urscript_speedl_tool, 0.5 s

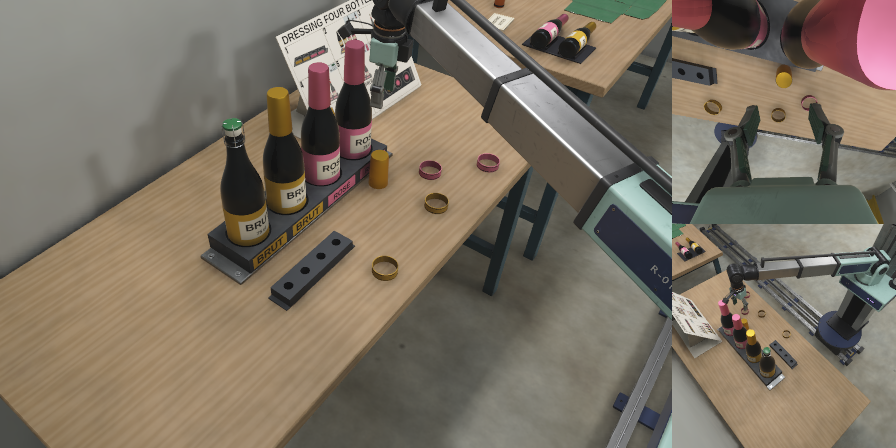R 97 665 1069, -4 100 2, 39 0 92, 64. Camera 911, 0 70 71, 100 0 0

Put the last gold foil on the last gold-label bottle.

speedl(in_tool([-0.007, 0.000, 0.192, 0.01, -0.05, -0.20]), a=5)
rq_move(86)
